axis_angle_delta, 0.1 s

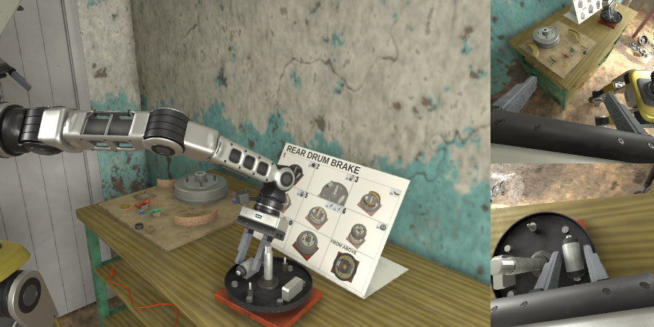R 52 -677 72, -49 28 -82, 50 87 0, 38. L 411 123 389, -7 -77 -64, -98 16 -9, 110. Base. Camera -826 -841 631, 93 17 -34, 18 -98 -2

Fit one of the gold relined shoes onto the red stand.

right position: 0.6 0.5 2.1; rotation: 0.21 -0.51 0.83 1.8
left position: 0.0 0.0 0.0
